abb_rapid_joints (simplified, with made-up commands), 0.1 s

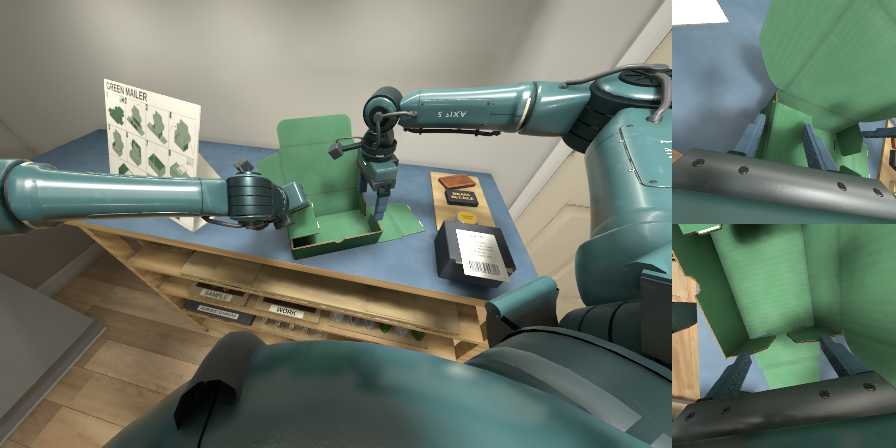R joints 106 53 -109 102 -82 82 -36, 462 -262 81, 0 0 -100, 99 -12 0, 96. L joints 100 12 -109 103 -131 56 -70, 506 -78 79, 61 -34 -71, -13 -94 33, 51. Torso joints 407. Base. Head -22 46. Camera 103 -29 431, 65 -26 -72, -37 -93 0
T_ROB_R: MoveAbsJ [105.8,53.5,-108.7,102.3,-82.0,82.1,-36.3], v10, fine, tool0;
T_ROB_R: g_MoveTo 95.6;
T_ROB_L: MoveAbsJ [99.6,12.2,-109.2,103.4,-131.4,55.8,-70.1], v10, fine, tool0;
T_ROB_L: g_MoveTo 51.2;
Set_torso [407.2];
Set_base [0.0,0.0,0.0];
Set_head [-21.8,45.9];

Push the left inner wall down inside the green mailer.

T_ROB_R: MoveAbsJ [104.6,53.2,-109.6,102.2,-82.9,81.0,-36.2], v80, fine, tool0;
T_ROB_R: g_MoveTo 80.7;
T_ROB_L: MoveAbsJ [99.6,12.2,-109.2,103.1,-130.9,55.5,-70.4], v20, fine, tool0;
Set_torso [406.3];
Set_base [-0.1,0.1,0.0];
Set_head [-21.6,45.8];
